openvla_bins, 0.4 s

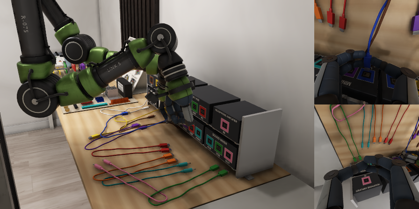R 64 51 803, 8 78 62, -46 -53 72, 0, tips 0 -7 129, 12 3 130, -12 3 130. L 47 70 1137, 13 98 17, -38 -10 92, 9, tips 0 15 127, 12 -11 132, -12 -11 132. Base. Camera 1305, 0 -93 -36

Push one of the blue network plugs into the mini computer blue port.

128 128 128 128 128 128 0 128 128 128 128 128 128 128 128 128 136 126 131 130 129 130 0 128 128 128 128 128 128 128 128 128 128 128 128
